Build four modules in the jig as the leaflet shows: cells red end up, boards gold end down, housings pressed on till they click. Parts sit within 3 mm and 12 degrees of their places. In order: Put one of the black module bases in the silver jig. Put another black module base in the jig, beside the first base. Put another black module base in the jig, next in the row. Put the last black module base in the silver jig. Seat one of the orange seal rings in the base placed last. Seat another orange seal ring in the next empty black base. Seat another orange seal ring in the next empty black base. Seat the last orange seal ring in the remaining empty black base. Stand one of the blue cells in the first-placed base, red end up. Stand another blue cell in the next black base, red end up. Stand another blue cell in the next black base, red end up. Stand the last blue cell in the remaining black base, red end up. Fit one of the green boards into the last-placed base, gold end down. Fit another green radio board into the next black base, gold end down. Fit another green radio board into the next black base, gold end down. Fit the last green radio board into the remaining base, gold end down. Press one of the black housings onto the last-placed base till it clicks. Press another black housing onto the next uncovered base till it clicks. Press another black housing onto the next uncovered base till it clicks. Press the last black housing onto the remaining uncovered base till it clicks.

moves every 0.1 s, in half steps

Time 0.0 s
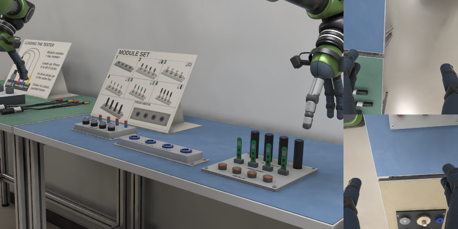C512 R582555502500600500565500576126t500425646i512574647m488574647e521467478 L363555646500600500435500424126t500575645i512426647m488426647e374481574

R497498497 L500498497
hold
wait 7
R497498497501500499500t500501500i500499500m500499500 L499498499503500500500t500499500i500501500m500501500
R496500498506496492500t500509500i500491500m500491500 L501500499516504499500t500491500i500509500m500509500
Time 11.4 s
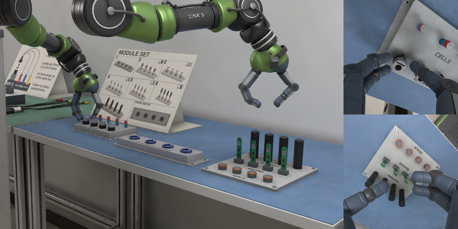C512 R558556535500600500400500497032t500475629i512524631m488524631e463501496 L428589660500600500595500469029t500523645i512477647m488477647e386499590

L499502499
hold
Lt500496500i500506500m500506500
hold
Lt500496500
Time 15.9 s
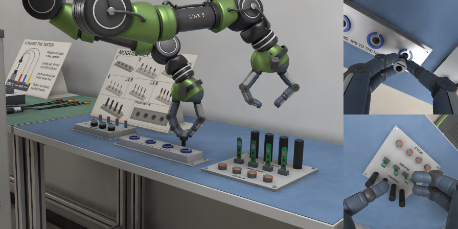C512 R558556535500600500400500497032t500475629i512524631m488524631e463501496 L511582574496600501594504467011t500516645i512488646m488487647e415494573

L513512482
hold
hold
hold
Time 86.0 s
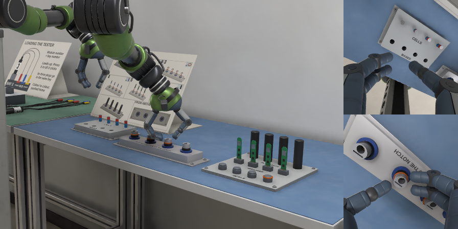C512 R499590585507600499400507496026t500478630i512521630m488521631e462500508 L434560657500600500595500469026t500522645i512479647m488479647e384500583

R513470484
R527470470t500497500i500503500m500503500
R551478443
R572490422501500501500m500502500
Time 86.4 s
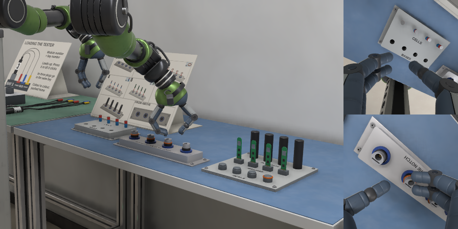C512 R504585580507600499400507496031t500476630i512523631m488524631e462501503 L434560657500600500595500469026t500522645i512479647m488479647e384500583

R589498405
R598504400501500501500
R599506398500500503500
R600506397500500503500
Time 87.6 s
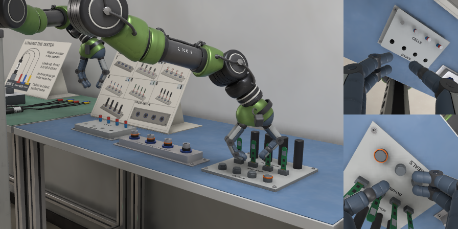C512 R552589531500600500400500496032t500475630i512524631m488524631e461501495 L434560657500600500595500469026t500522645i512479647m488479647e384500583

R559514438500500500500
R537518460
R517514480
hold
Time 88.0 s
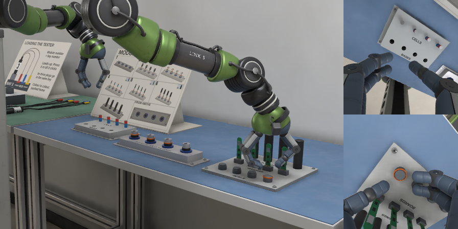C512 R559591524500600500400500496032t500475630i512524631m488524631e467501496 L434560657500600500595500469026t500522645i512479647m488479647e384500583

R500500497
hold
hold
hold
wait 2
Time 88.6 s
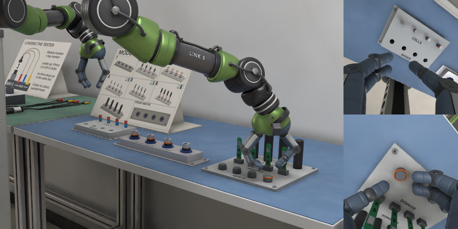C512 R559591524500600500400500496032t500475630i512524631m488524631e467501496 L434560657500600500595500469026t500522645i512479647m488479647e384500583

hold
R499508501
R497518503499500501500
R497524503
R497526500
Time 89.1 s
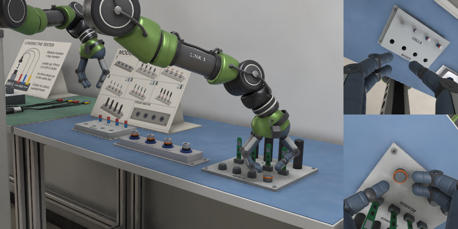C512 R559594525500600500400500496032t500475630i512524631m488524631e468501497 L434560657500600500595500469026t500522645i512479647m488479647e384500583

R499520499
R499514499
hold
R499502499
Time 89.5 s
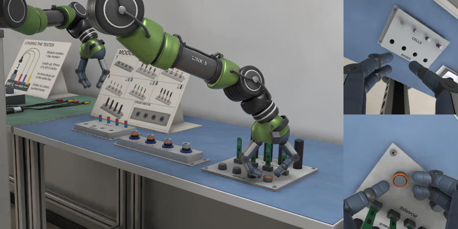C512 R559597525499600500400499496032t500475630i512524631m488524631e470501498 L434560657500600500595500469026t500522645i512479647m488479647e384500583

hold
Rt500504500i500496500m500496500
Rt500505500i500495500m500495500
Rt500505500i500495500m500495500
Rt500505500i500495500m500495500
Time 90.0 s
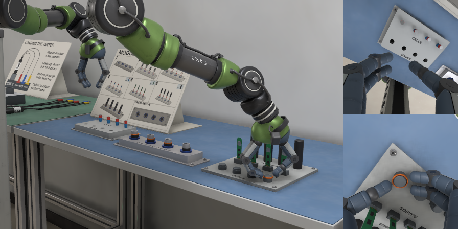C512 R559597525499600500400499496023t500479630i512520631m488520631e470501498 L434560657500600500595500469026t500522645i512479647m488479647e384500583

Rt500505500i500495500m500495500
Rt500505500i500495500m500495500
Rt500505500i500495500m500495500
Rt500503500i500499500m500495500
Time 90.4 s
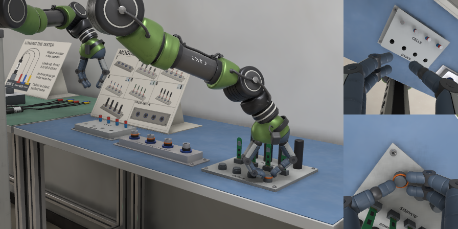C512 R559597525500600500400500496013t500484630i512516631m488514631e470501498 L434560657500600500595500469026t500522645i512479647m488479647e384500583

Rt500499500m500495500
Rt500502499i500498499m500499499
Rt500504498i500496498m500498498
Rm500498498
Ri500497499
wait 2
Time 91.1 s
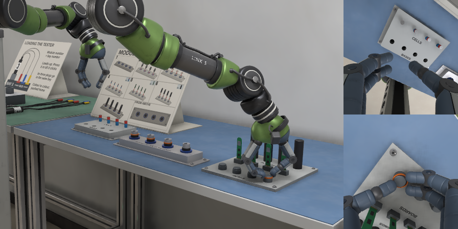C512 R559597525500600500400500496012t500485629i512515631m488513631e470501498 L434560657500600500595500469026t500522645i512479647m488479647e384500583

R499488499t500504498i500496498
R497476500
R487466510500500497500
R472462525500500494500
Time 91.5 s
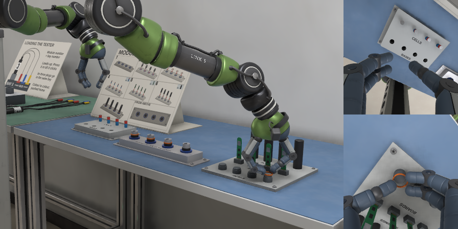C512 R559594525500600500400500496012t500485629i512515631m488513630e468501497 L434560657499600500595500469026t500522645i512479647m488479647e384500583

R449468548500500492500
R431474569501500490500t500503499i500497499m500499500
R414484583501500487500
R407488590501500484500t500504498
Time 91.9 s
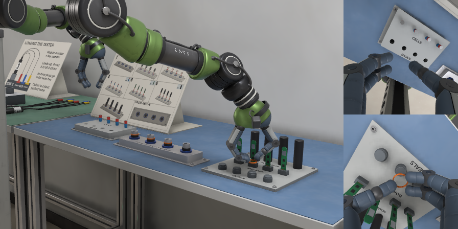C512 R549589535505600499400505496012t500485630i512515631m488513631e460501494 L434560657500600500595500469026t500522645i512479647m488479647e384500583

R405490592501500482500i500496498m500498499
R407490593503500480500
R405490592504500479500m500497499
R404490593504500479500i500495498
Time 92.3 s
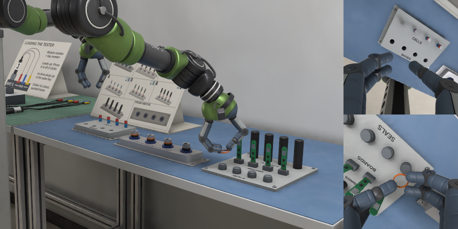C512 R533588551517599500401517496010t500486629i512516631m488511630e456501489 L434560657499600500595500469026t500522645i512479647m488479647e384500583

R404492593503500480500t500504498
R405492592503500480500
R415494585503500483500
R425498572501500487500
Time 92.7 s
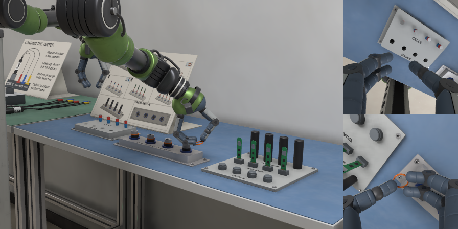C512 R518586566529596501404529496010t500486629i512516631m488510630e458501491 L434560657499600500595500469026t500522645i512479647m488479647e384500583

R446506554501500490500
R465510533
R483510514t500502499i500496498m500501500
hold
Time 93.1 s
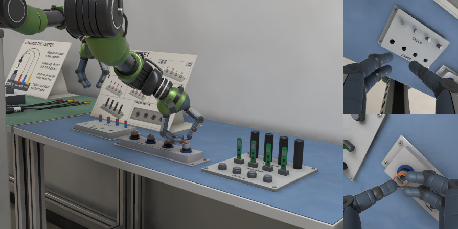C512 R511587573534594501406534496010t500486629i512516631m488510630e460501496 L434560657500600500595500469026t500522645i512479647m488479647e384500583

hold
hold
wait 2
R499500499
R500502500497500503500
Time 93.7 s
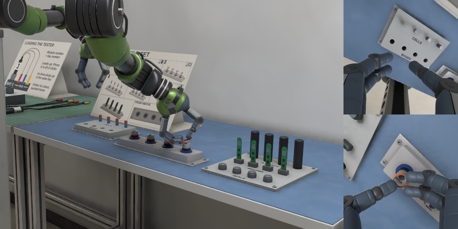C512 R511588573533594501406533496010t500486629i512516631m488511630e460501497 L434560657500600500595500469026t500522645i512479647m488479647e384500583

R503506500496500507500
R503506500496502507500
R501506499
R501504499
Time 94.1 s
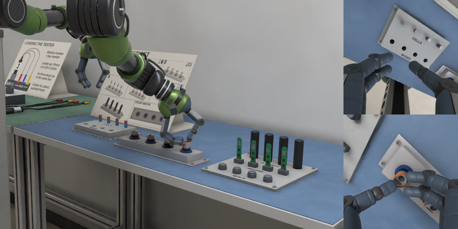C512 R511589574530595499405530496010t500486629i512516631m488511630e460501498 L434560657500600500595500469026t500522645i512479647m488479647e384500583

R501502499499500501500
R504500499500500506500
R503498500500500511500
R504498499499500518500
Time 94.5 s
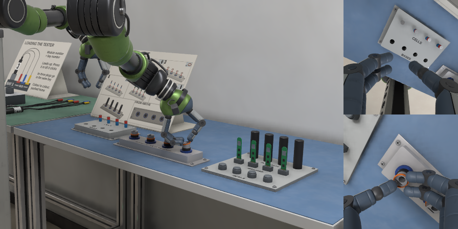C512 R512589574526597499404526496010t500486629i512516631m488511630e461501499 L434560657500600500595500469026t500522645i512479647m488479647e384500583

R503500497500500523500
R501500499499500524500
R501502499500500523500
R501502499500500523500
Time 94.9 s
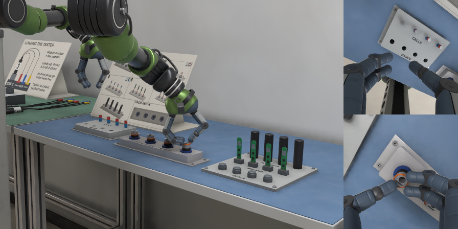C512 R512590574513599498401513496010t500486629i512516631m488511630e461501499 L434560657500600500595500469026t500522645i512479647m488479647e384500583

R501502499500500523500
R501500499500498517500
R501500499499498513500
hold
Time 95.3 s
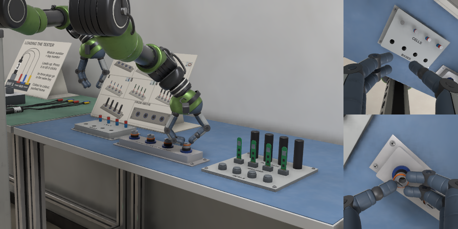C512 R512590574503600498400503495010t500486629i512516631m488511630e462501500 L434560657500600500595500469026t500522645i512479647m488479647e384500583

R499500499500500503500
hold
hold
hold
Rt500501500i500498499
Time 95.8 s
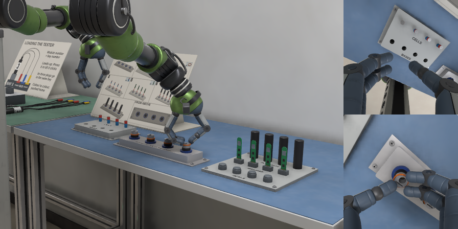C512 R512590574503600498400502495010t500486629i512516631m488511629e462501501 L434560657500600500595500469026t500522645i512479647m488479647e384500583

Rt500501500i500499500
Rt500498500i500502500m500502500
Rt500497500i500503500m500503500
Rt500495500i500505500m500505500
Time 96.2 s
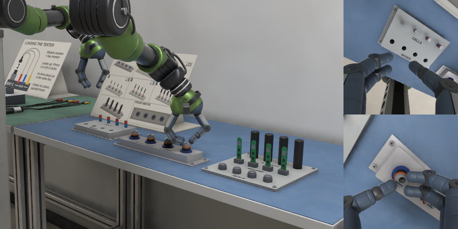C512 R512590574503600498400502495012t500485630i512517631m488512629e462501500 L434560657500600500595500469026t500522645i512479647m488479647e384500583

Rt500493500i500505500m500508501
Rm500507501
hold
Ri500500499m500503500
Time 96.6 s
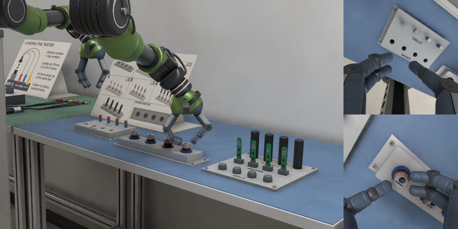C512 R512590574503600498400502495025t500478630i512521631m488520630e462501501 L434560657500600500595500469026t500522645i512479647m488479647e384500583

hold
Rm500501500
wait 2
R500490497 L500506503t500499499i500502499m500502499
R501478496 L503516508t500495499i500504499m500505499
R511464489 L506534520t500499500i500501500m500502500
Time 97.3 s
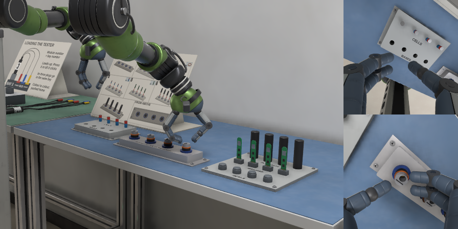C512 R512588573503600498400503495026t500478630i512521630m488521630e462501500 L434561658500600500595500469021t500519645i512481646m488481646e385500583

R525454477500502503500 L508552531t500497499i500502499m500503499
R550446456 L513572544t500500501i500500501m500500501
R572442439499504504500 L516584552t500498500i500501500m500502500
R589438425499504504500 L516584550t500496499i500503499m500504499
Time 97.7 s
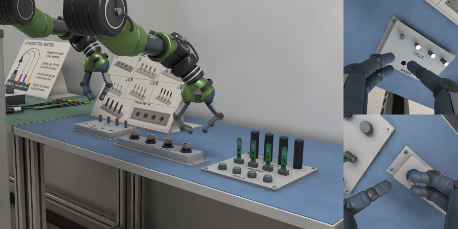C512 R520580566500600498400500497026t500478630i512521630m488521630e460501496 L437574665499600499595500469019t500518645i512482646m488482647e388498592

R598438419497506506500 L510576541t500501500i500500501m500500499
R600436417497506506500 L507558527i500499500m500499500
R600438414496506504500 L503540514
R600436414496506504500 L501520504t500501501
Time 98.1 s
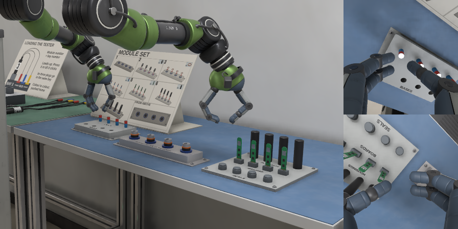C512 R537569553497600496400497500026t500478630i512521630m488521630e460501494 L438583670499600499595500469020t500519645i512482646m488483646e392495601

R599438415496506504500
R595442419497506506500
R585452429
R564470445497504503500
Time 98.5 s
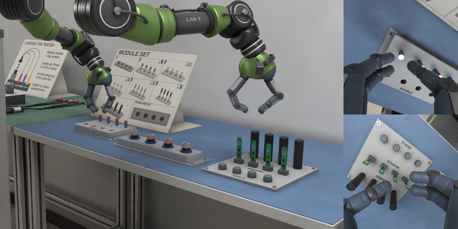C512 R553560540493600495400494503026t500478630i512521630m488521630e465501497 L438584670500600500595500469020t500519646i512482646m488482646e392495602

R542488463
R520500480
hold
hold
hold
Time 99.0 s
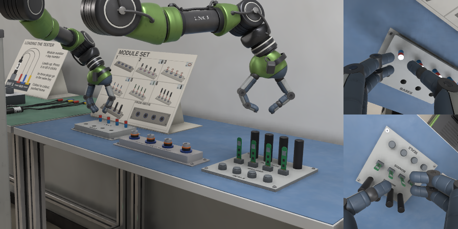C512 R556560537493600494400493504026t500478630i512521630m488521630e467501498 L438584670500600500595500469020t500519646i512482646m488482646e392495602

Rm500501501
Rt500493506i500506506m500506506
Rt500477515i500523515m500522515
R500498497t500459517i500541517m500541517
Rt500458511i500546510m500546510
